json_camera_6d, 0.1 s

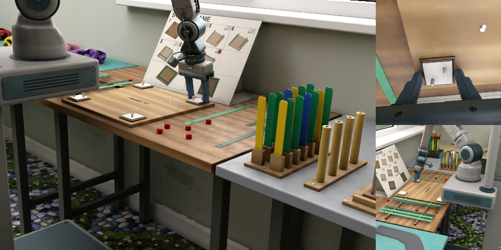R 34 -90 1552, 10 90 43, -72 -23 66, 54. Base. Camera 422, 3 -95 -31
{"arm": {"position": [0.034, -0.090, 1.552], "rotation": [-0.692, 0.372, -0.619, -0.715, -0.234, 0.658], "gripper": 0.054}, "base": [0.000, 0.000, 0.000]}

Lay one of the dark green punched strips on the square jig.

{"arm": {"position": [0.034, -0.095, 1.550], "rotation": [-0.692, 0.372, -0.619, -0.715, -0.234, 0.658], "gripper": 0.054}, "base": [0.000, 0.000, 0.000]}
